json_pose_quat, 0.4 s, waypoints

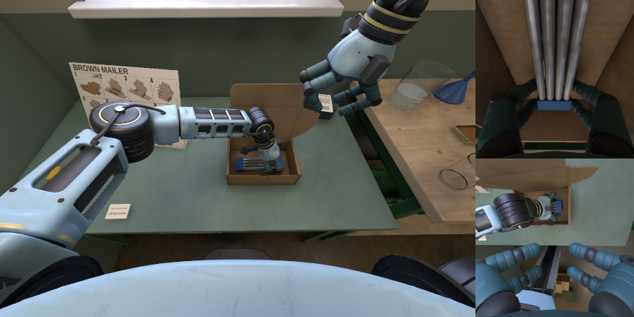R 396 -176 341, 0 14 -99, -5 -99 -14, 33, tips 19 -25 109, 19 25 109, -19 25 109, -19 -25 110. L 453 -137 37, 0 -36 -93, 100 0 0, 36, tips 19 26 130, 19 -26 131, -19 -32 131, -19 31 131. Base. Head 0 57. Camera 124 -2 580, 54 0 -84, 0 -100 0
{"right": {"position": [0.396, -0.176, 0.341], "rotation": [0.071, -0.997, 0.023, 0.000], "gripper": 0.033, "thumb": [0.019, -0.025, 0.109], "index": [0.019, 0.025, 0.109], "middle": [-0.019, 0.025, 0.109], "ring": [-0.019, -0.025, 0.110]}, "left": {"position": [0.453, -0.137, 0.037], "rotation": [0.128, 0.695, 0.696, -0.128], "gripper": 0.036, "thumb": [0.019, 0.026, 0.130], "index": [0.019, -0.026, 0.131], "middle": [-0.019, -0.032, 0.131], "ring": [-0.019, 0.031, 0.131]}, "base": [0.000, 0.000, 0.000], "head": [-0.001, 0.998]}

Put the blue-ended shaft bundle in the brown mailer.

{"right": {"position": [0.395, -0.176, 0.342], "rotation": [0.070, -0.997, 0.023, 0.000], "thumb": [0.019, -0.024, 0.109]}, "left": {"position": [0.453, -0.138, 0.035], "rotation": [0.096, 0.700, 0.701, -0.097], "gripper": 0.041, "thumb": [0.019, 0.029, 0.130], "index": [0.019, -0.029, 0.131], "middle": [-0.019, -0.036, 0.131], "ring": [-0.019, 0.035, 0.131]}, "head": [0.000, 0.998]}
